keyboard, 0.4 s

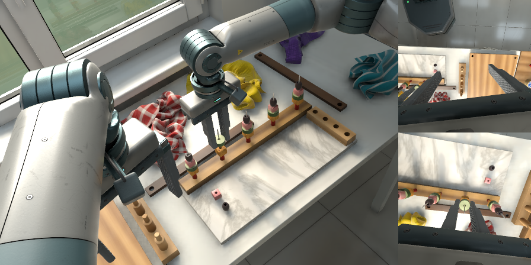R -53 662 539, 1 100 0, -82 1 -57, 27. L -162 479 245, 0 100 0, -70 0 -71, 128. Camera 780, -12 76 64, 99 15 0

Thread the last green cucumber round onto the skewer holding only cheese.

R> d1 f10 z12
